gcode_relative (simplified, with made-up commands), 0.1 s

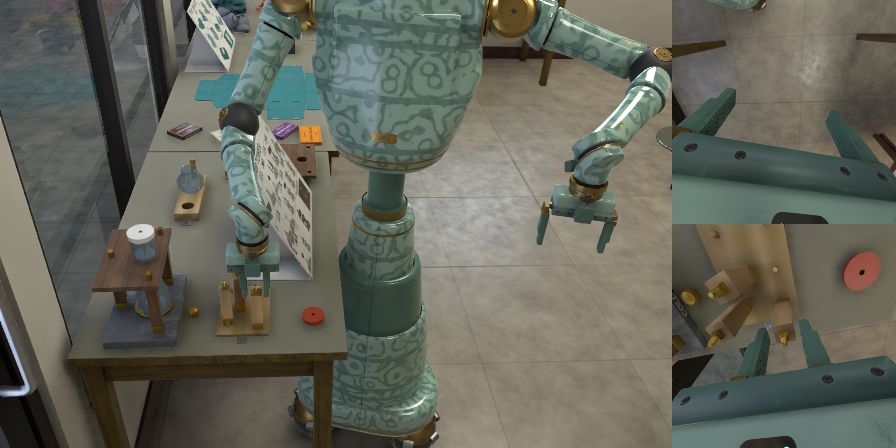R 440 -229 118, 0 0 -100, -26 96 0, 37. L 331 421 292, 0 0 -100, 0 100 0, 110. Base. Camera 1439 136 1051, -80 -15 -58, -20 98 3

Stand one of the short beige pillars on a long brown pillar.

T1 G91 G1 X-0.4 Y0.0 Z-4.8
